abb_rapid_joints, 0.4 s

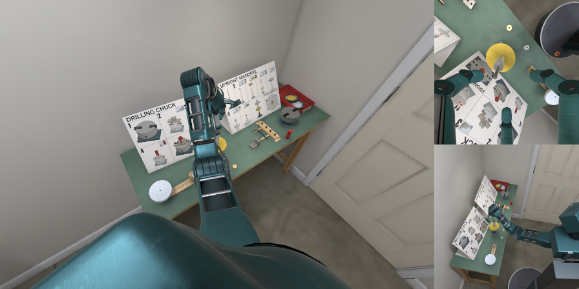R joints -58 51 78 -31 -100 -142, 427 441 292, 0 1 -100, -99 -10 0, 82, tips 0 -49 152, 43 25 152, -42 24 152. Torso joints 717. Base. Head 46 52. Camera 82 54 825, 42 44 -79, 72 -69 0
MoveAbsJ [-57.6,51.1,78.1,-30.8,-99.7,-141.5], vmax, fine, tool0;
g_MoveTo 81.9;
Set_thumb [0.0,-49.4,152.2];
Set_index [42.8,24.7,152.3];
Set_middle [-42.4,24.5,151.9];
Set_torso [717.4];
Set_base [0.0,0.0,0.0];
Set_head [46.2,52.3];

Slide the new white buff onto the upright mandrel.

MoveAbsJ [-64.4,43.9,89.8,-32.0,-104.4,-143.1], vmax, fine, tool0;
g_MoveTo 115.7;
Set_thumb [0.0,-66.4,152.9];
Set_index [56.2,32.7,152.6];
Set_middle [-57.8,32.9,152.3];
Set_base [-0.1,0.0,0.0];
